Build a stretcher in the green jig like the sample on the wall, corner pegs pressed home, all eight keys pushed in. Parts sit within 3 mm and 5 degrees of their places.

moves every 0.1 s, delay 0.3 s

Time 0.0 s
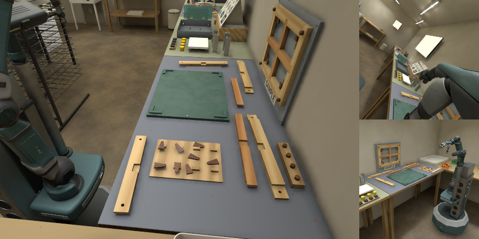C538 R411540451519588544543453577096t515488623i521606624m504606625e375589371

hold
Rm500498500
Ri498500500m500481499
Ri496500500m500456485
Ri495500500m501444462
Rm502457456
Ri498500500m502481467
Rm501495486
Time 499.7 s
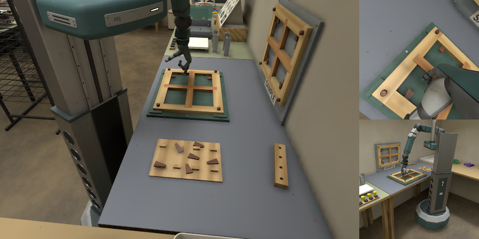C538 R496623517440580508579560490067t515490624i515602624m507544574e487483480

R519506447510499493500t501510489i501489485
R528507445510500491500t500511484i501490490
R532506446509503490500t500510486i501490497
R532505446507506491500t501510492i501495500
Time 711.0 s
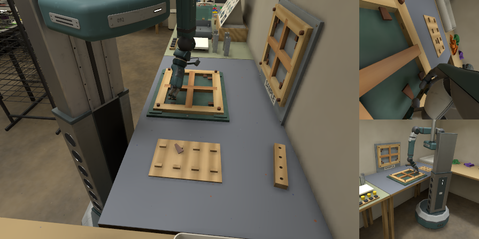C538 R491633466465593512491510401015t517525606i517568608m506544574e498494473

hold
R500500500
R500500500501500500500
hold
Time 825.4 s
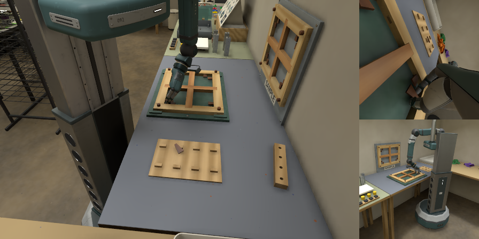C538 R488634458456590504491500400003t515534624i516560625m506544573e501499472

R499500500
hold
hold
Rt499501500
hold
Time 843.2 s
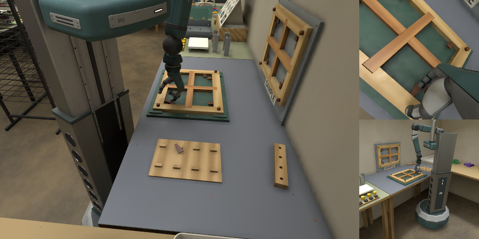C538 R486629458440580506580560493031t515517625i514581626m506544574e505483467

R501500498i502481495
R503500498
R504501499i500495498
R506502500i498516504
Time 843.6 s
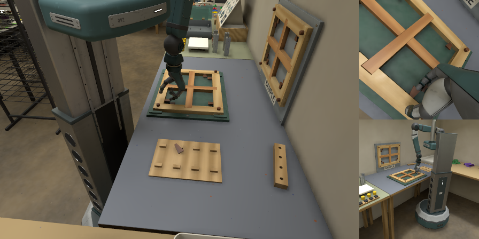C538 R487629458440580506580560492025t515517625i517570625m506544574e506483466

R506503500i497520505
R503504500
R500504500i499507501
R497503500
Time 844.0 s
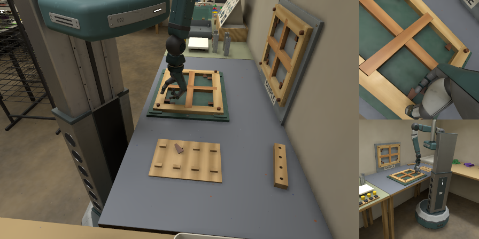C538 R489629458440580505579560492025t515517625i516569625m506544574e508483465

R496502500
hold
hold
hold
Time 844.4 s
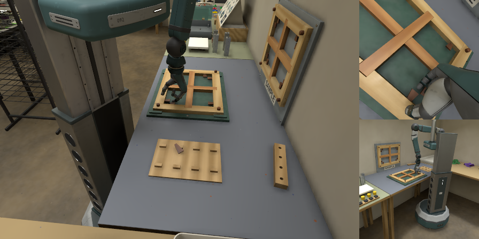C538 R488631458440580505579560492028t515517625i515576626m506544574e507485465

R498500500i500502499
R495499500
R494499500
R495499500
R496499500i500499501
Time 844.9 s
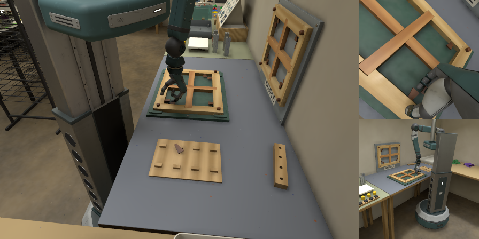C538 R487630458440580506579560492029t515517625i515577625m506544574e506485466

R496499500
R496499500
R495499500
R495500500i500495500
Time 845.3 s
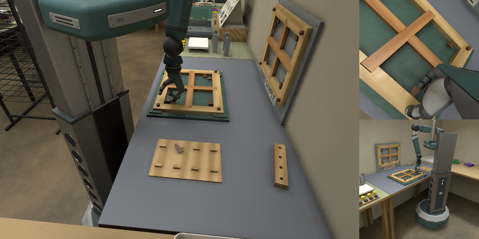C538 R486630458440580506579560492030t515517625i515580626m506544574e505484467

R495500500i500493500
Ri501491499
Ri501490499
R496501499i502488499
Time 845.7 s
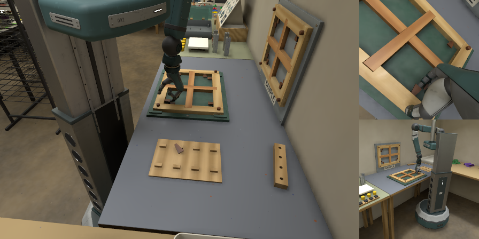C538 R485629458440580506580560492032t515517625i514583626m506544574e504484468

Ri502487499
Ri502486499
Ri502485499
Ri502484499
Ri502483499
Ri502481498
hold
R501499499499501500500i503480498
R509497498499504500500i503479498
R513490497500506500500i503481497
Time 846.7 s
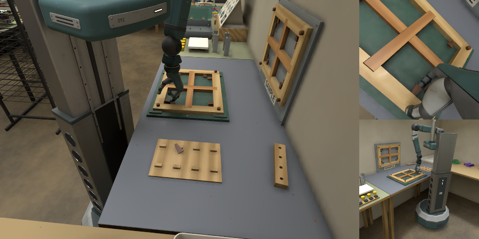C538 R485630458440580506580560492031t515517625i514582625m506544574e504484468

R512481498500505500500
R508481499i499506501
R504490500i498514503
Ri498514502
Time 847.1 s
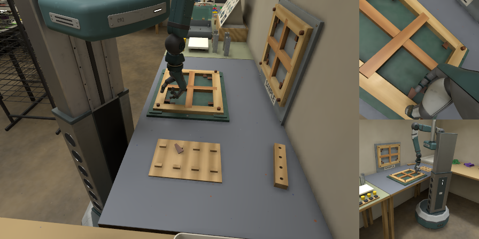C538 R489625458441580510579560487021t515517625i518561623m506544574e507479464

hold
hold
R509490499500503500500
R520482496500507500500
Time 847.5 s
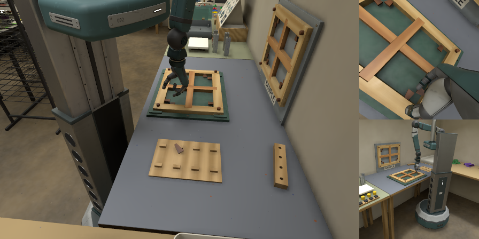C538 R490623458441580510579560487028t515517625i516575625m506544574e508476463

R533486484500513500500i500501500
R540495470500518500500
R536499456500521500500
R526500447500523500500
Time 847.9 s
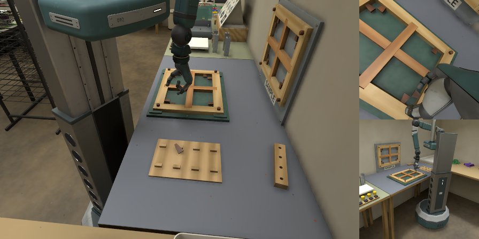C538 R498618455442580516577560479028t515517625i515576625m506544574e513471455

R515500441500524500500
R507500438500524500500
R499501438500525500500
R493501438500527500500
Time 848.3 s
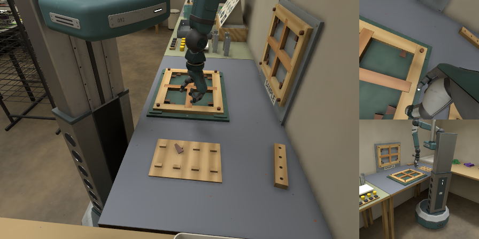C538 R510617434450580534566560455029t515517625i515577625m506544574e527471431

R486500439500528500500
R481500441500528500500
R479503444500528500500
R479506449500527500500
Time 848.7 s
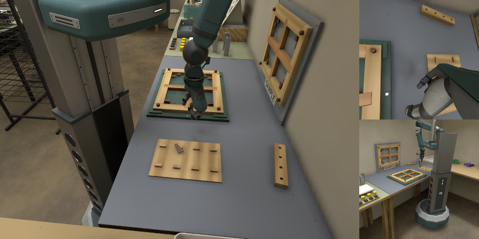C538 R509618412464580549547560435029t515517625i515577625m506544574e533473407

R485514466500519500500
R492520484500510500500
R497516496
hold
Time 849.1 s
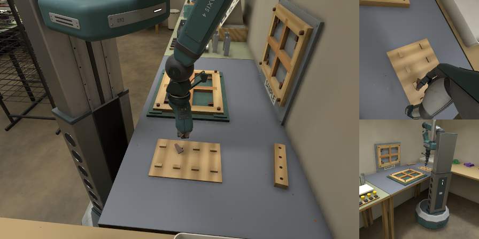C538 R500620389487580559516561422029t515517625i515577625m506544574e526478367

hold
hold
R500507500
R500514500500500499500
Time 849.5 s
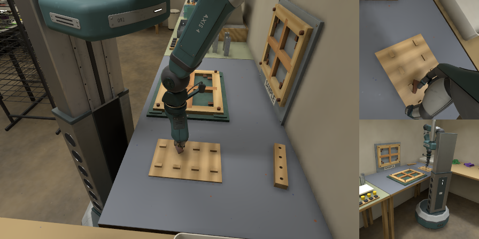C538 R499624388489580559514561422029t515517625i515577625m506544574e526483364

R499514500
R500509499
R502505497500500500500
R503503495
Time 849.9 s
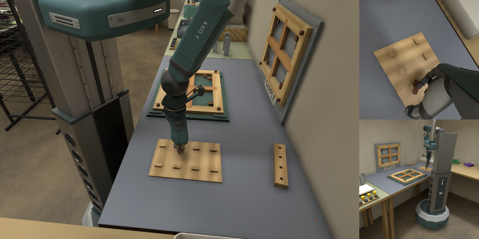C538 R499629388489580559514560421029t515517625i515577625m506544574e526487364

R504502494
R504502494
R505502494i499502501
R505501494i499500501
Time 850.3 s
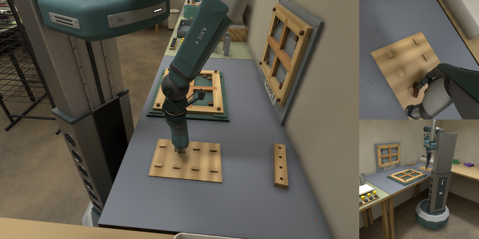C538 R500630386489580559514560421028t515517625i516576625m506544574e526488362

R505501493
R504501493i500499500
R504501494
R504500494
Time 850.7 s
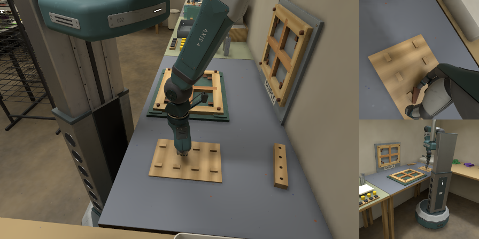C538 R502631383489580559514560421029t515517625i515577626m506544574e525488360

R503492496
R501483499
R500479500
R499481500
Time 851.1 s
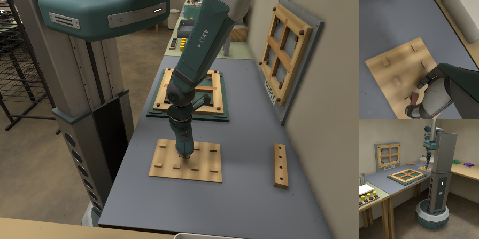C538 R504630381489580559514560422029t515517625i515577626m506544574e523486359

R500488500
hold
hold
hold
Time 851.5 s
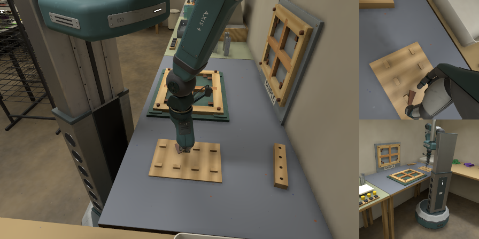C538 R504622381489580559514560421029t515517625i515577626m506544574e522478359

R494503507500498500500
R489506514500496500500
R488509516500496500500
R489510514500496500500
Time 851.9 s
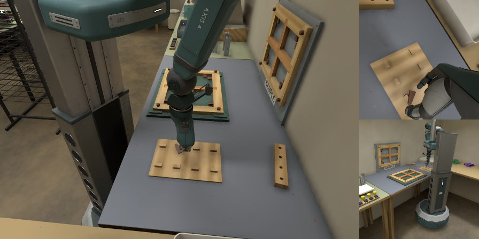C538 R503623382488580559515560422029t515517625i515577626m506544574e523479360

R493511509500497500500
R497511505
R499510502
R500507500
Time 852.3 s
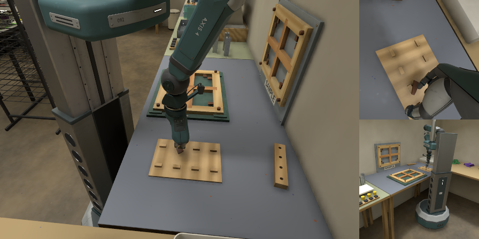C538 R499627388485580558520560423029t515517625i515577626m506544574e526486364

R500504498
R501504497500501500500i500503500
R503503496500502500500i500505500
R503503496
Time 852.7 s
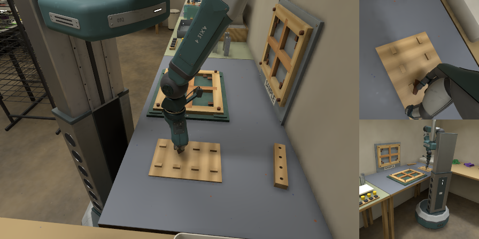C538 R499630388485580558520560423027t515517625i515573625m506544574e526488363

R503503496500501500500i500508501
R503503496500501500500i500509501
R502503497500502501500
R502503497i499508501
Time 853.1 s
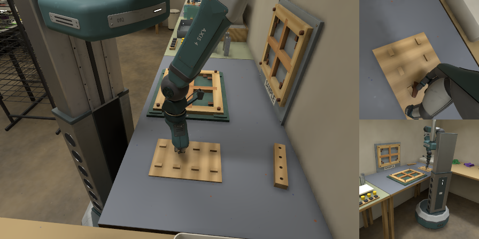C538 R500630386487580558519560422027t515517625i516573625m506544574e526489362

R502502496500502500500
R503502495500502500500
R503501494i500502500
R504500494500502500500i500500499
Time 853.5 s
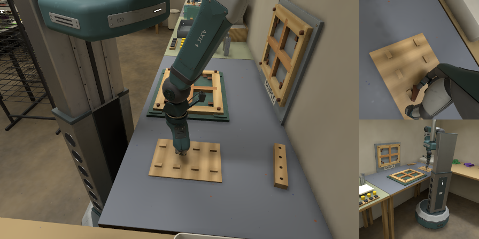C538 R501631384488580559517560422030t515517625i515579626m506544574e525489360

R504500494i500499499
R504499494500502500500
R502491496i500498500
R500483499
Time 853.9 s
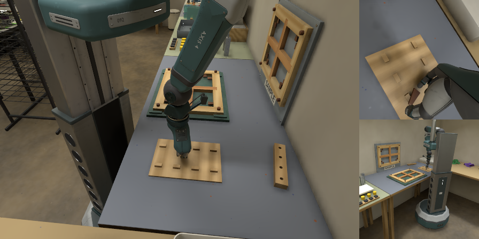C538 R502632382489580559514560421030t515517625i515579625m506544574e524488359

R500479500
R500481500i500499500
R500489500
hold
